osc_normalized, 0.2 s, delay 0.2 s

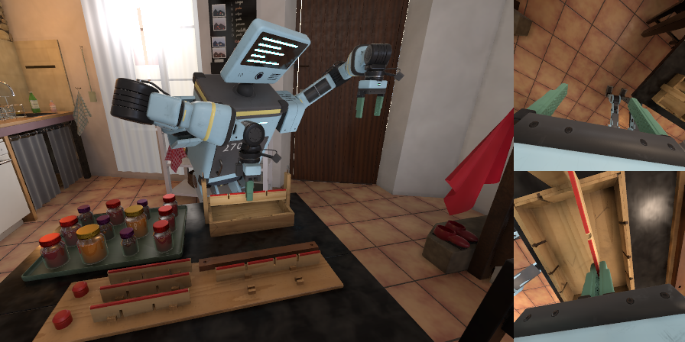R 412 -153 841, 0 -3 -100, 94 -35 1, 3. L 465 367 1080, 0 0 -100, 0 -100 0, 110. Base. Camera 1002 -505 1172, -79 51 -33, 55 84 -1

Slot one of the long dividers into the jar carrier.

[-0.073, 0.026, -0.053, 0.000, 0.000, 0.000, 1.00, 0.000, 0.000, 0.000, 0.000, 0.000, 0.000, -1.00, 0.000, 0.000, 0.000]
